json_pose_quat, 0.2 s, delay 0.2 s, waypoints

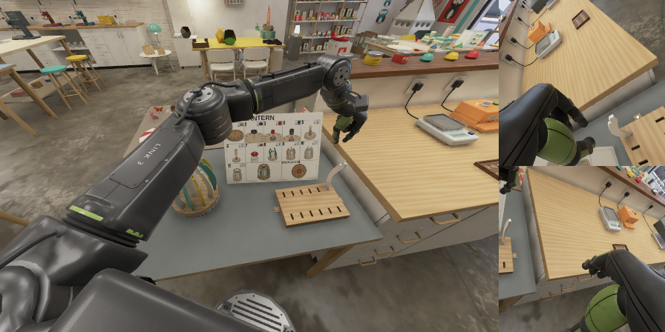R 354 -344 1194, 0 0 -100, 97 -25 0, 96, tips 15 -12 123, 21 106 124, 4 106 125, -13 107 122, -28 104 102. L 594 -131 1090, 2 0 -100, -50 87 -1, 7, tips 15 -31 124, 16 -62 126, 6 -44 74, -10 -40 66, -21 -39 60. Base. Head 17 46. Camera 105 19 1409, 66 21 -72, 30 -96 -1
{"right": {"position": [0.354, -0.344, 1.194], "rotation": [0.001, 0.792, 0.611, 0.002], "gripper": 0.096, "thumb": [0.015, -0.012, 0.123], "index": [0.021, 0.106, 0.124], "middle": [0.004, 0.106, 0.125], "ring": [-0.013, 0.107, 0.122], "little": [-0.028, 0.104, 0.102]}, "left": {"position": [0.594, -0.131, 1.090], "rotation": [0.009, -0.256, 0.967, -0.001], "gripper": 0.007, "thumb": [0.015, -0.031, 0.124], "index": [0.016, -0.062, 0.126], "middle": [0.006, -0.044, 0.074], "ring": [-0.010, -0.040, 0.066], "little": [-0.021, -0.039, 0.060]}, "base": [0.000, 0.000, 0.000], "head": [0.300, 0.799]}

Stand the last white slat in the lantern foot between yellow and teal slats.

{"right": {"position": [0.350, -0.341, 1.196], "rotation": [0.004, 0.789, 0.614, 0.003]}, "left": {"position": [0.591, -0.128, 1.092], "rotation": [0.011, -0.257, 0.966, -0.003], "gripper": 0.006, "index": [0.015, -0.061, 0.126], "ring": [-0.010, -0.040, 0.065]}, "base": [0.017, -0.011, -0.060], "head": [0.298, 0.799]}
